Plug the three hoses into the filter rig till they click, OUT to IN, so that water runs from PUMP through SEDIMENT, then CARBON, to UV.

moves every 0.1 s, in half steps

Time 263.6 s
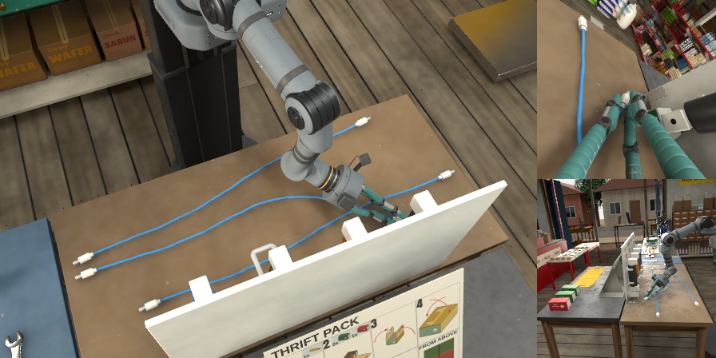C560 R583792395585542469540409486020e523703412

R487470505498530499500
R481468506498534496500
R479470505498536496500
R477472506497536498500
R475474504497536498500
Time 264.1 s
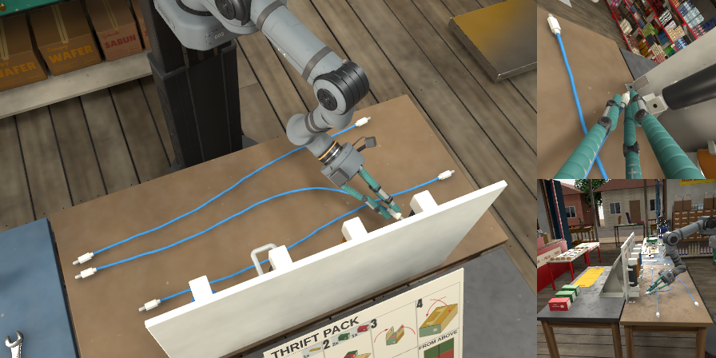C560 R578783396572541445533409475020e538698421

R474478502495536497500
R476482500495536497500
R477486498497538498500
R479488495497538498500
R483490493497536498500
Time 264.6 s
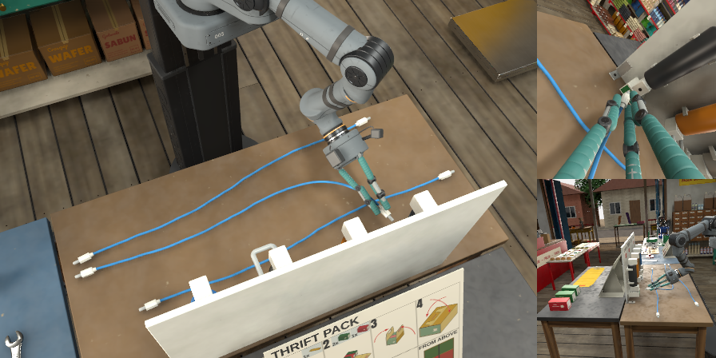C560 R571779396551538423522408469020e552698437

R489492492497532498500
R492494490498528499500
R496498492500522497500
R498500496501514498500
R498500499500506500500
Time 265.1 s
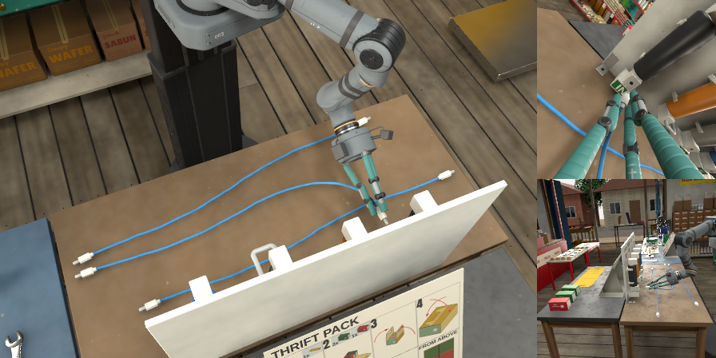C560 R570778394536537414514407466020e560696448

hold
hold
hold
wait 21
R505498493
R507498486
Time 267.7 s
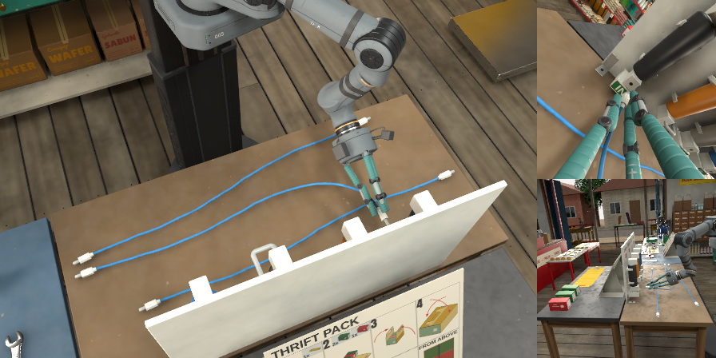C560 R570778393536536414514407466020e560696448

R513498475
R516496470
R514498473
R510498478
R509498484
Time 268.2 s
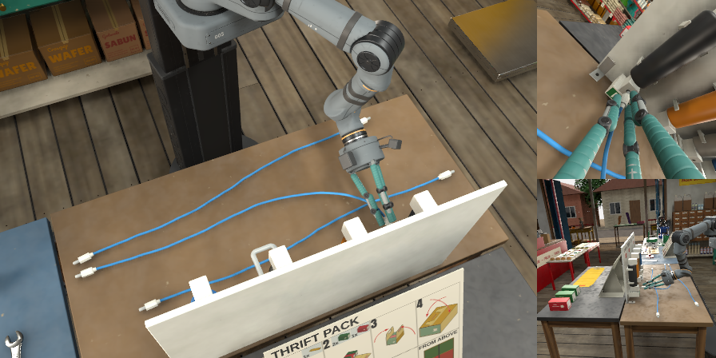C560 R574778386535537414514407466020e558693444

R506498487
R504500491
R504498491
hold
hold
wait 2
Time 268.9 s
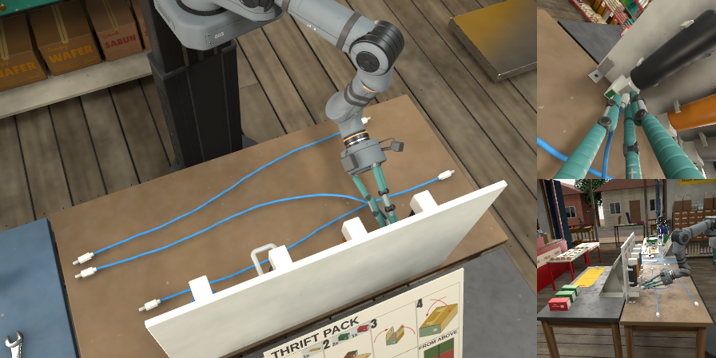C560 R574778385535537414515407466020e557692442

R505498489
R507498483498502499500
R508498481
R506496485
R507496483497500498500
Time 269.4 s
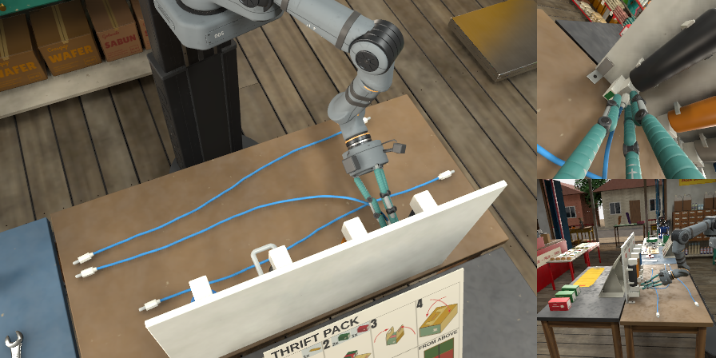C560 R575778384535538414515408465020e557692442

R506496480
hold
hold
hold
hold
hold
R506496480
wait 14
R509494477
R510494475495500497500
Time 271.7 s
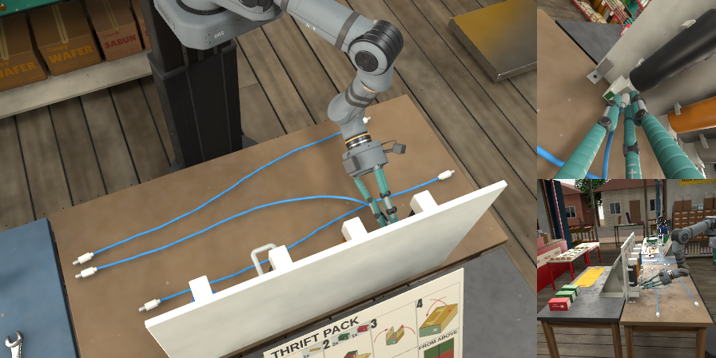C560 R575778383535538414515408465020e557692441

R511494471493500495500
R512494469
R512492469
R512492469
hold
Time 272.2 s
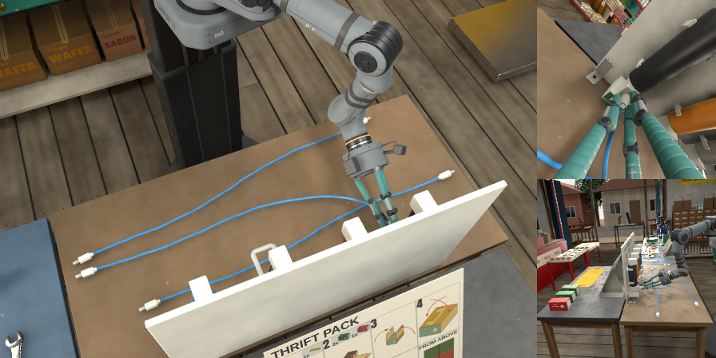C560 R576778383535538414515407465020e556692441

hold
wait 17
R511494471
hold
R511496471493502495500
hold
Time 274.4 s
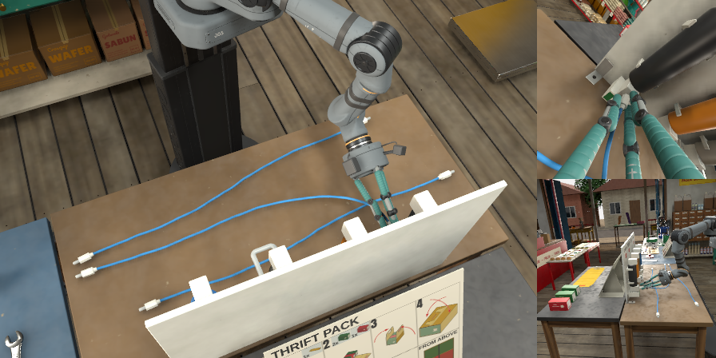C560 R576778383535537414515407466020e556693441

hold
hold
hold
hold
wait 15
R505496486498500499500
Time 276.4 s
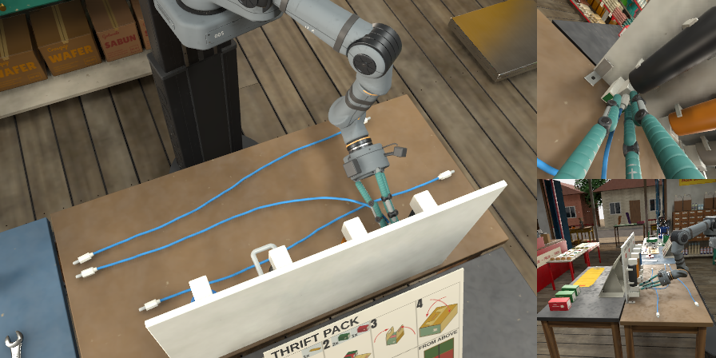C560 R576778382535537414514407466020e556693441

R502498494500500500500
R500500500
R498500503
R497500505500500500500
hold
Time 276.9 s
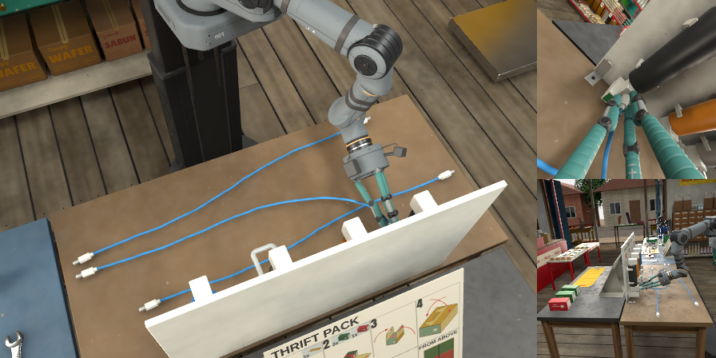C560 R576778382535537414514407466020e556693441

hold
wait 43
R499500502
R500500500500502500515
hold
hold
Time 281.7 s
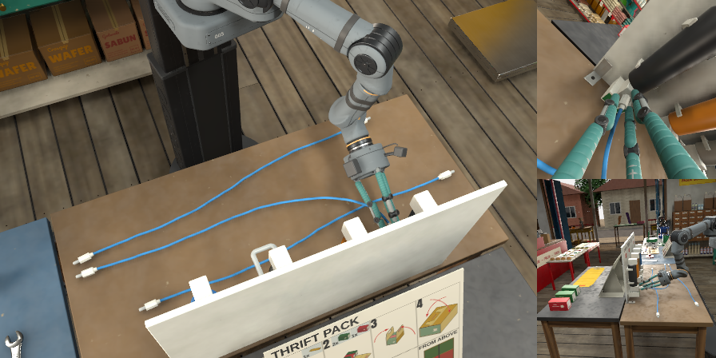C560 R576778381535537414514407466032e556693441

hold
hold
R499494504
R496488509
R494476520500498500500
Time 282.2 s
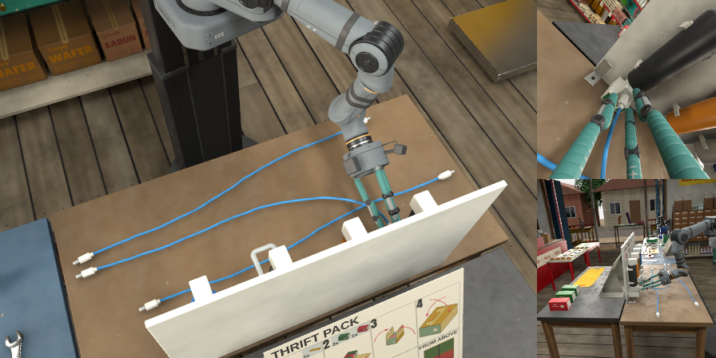C560 R575776383535537414514407466035e557692441

R491468528500496500515
R492466529500490500500
R493470527500484500500
R500482522500476500500
R508490520499468502500
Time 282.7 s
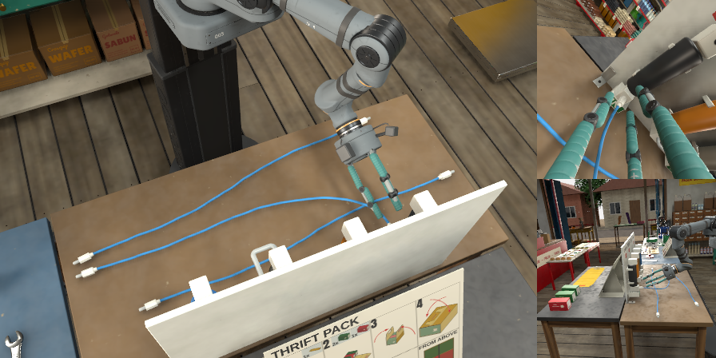C560 R574769391547538421520407468050e556686439

R512498521499464502500
R516502523500464500500
R521504526500462500500
R525504527500462500500
R525508530502462501500
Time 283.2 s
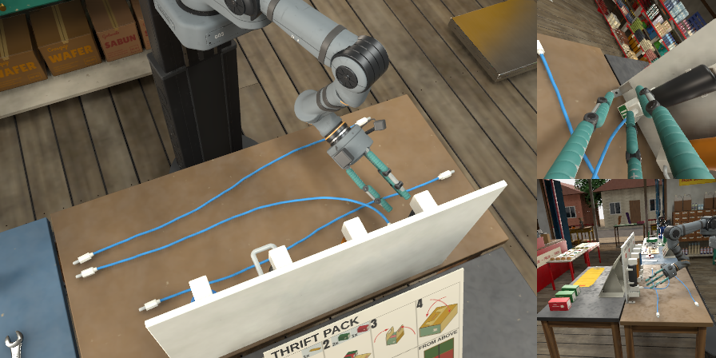C560 R580770398571539441530408476050e546687427

R527510531502462501500
R529510532499462502500
R532512534500460503500
R532514534502460501500
R532516534502462501500
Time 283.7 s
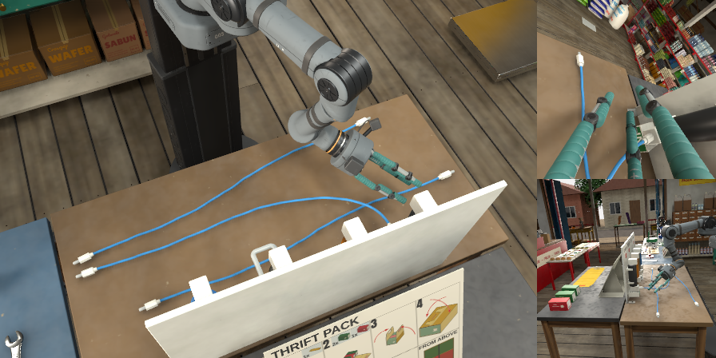C560 R588773406586539468537408488050e537688418

R532516534500462503500
R533518533500460503500
R532518532500460503500
R530520531502462504500
R531520529502462504500
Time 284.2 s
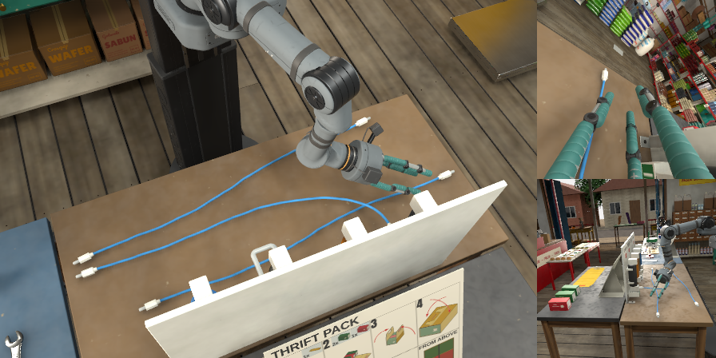C560 R597778415591540500540409500050e531689414

R529520525500462503500
R527520521500462503500
R522520518500464503500
R520518514498466503500
R515516510498472503500
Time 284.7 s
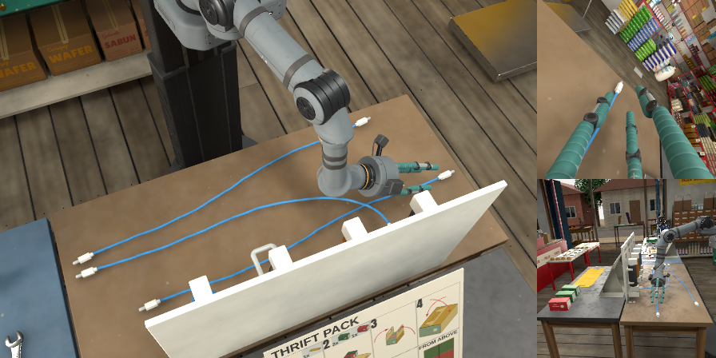C560 R604783421586542530539409514050e527696413

R510512507500480503500
R506508502500488503500
R503504500
hold
hold
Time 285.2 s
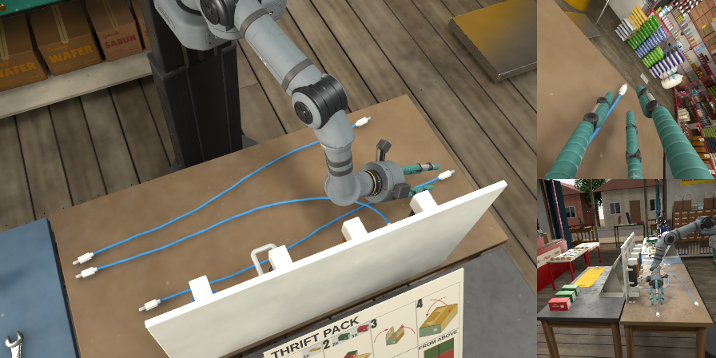C560 R605784421583543536539410517050e527700414

hold
R511504505498500499483
R525508510
R541516519501498498500
R552522524501498498500
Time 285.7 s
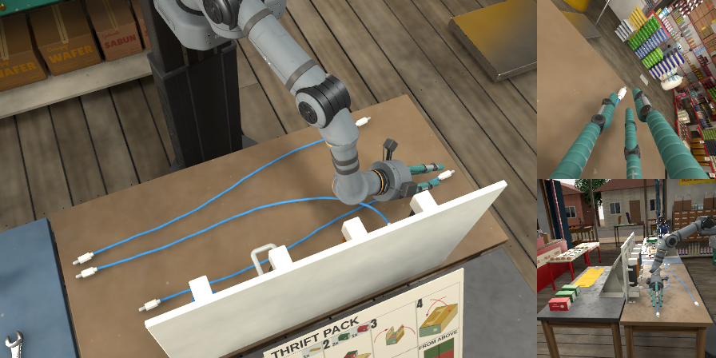C560 R611787424583542538538409517033e529704417

R548524521498498499500
R537522516
R525522510
R515520506
R510516502
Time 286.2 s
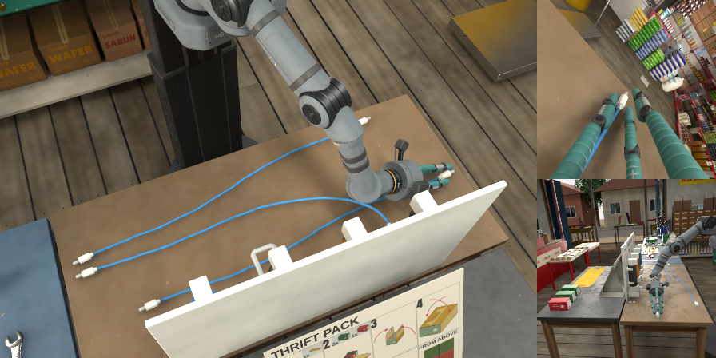C560 R619792428582542538538409518033e532715425

R508512503
hold
R502504501500500500466
R502506501
hold
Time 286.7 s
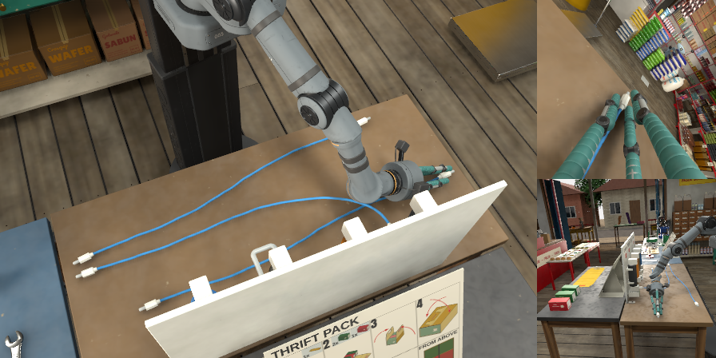C560 R620794428582542538538409518023e531718427

hold
R500502500
hold
hold
hold
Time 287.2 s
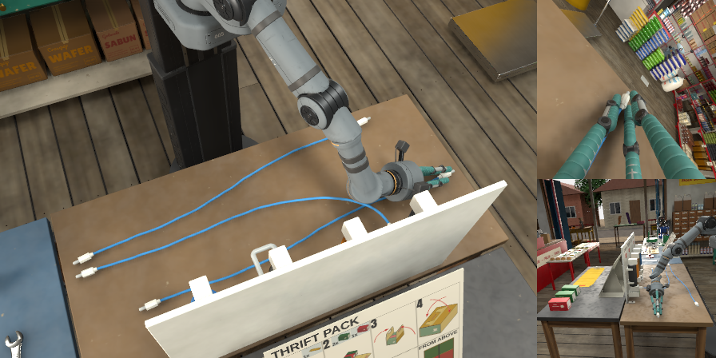C560 R620794428583542538538409518021e531719427

hold
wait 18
R498492503500502500500
R496480509500504500500
R490458518500508500500e519416479
R485440526502512501500e519400487
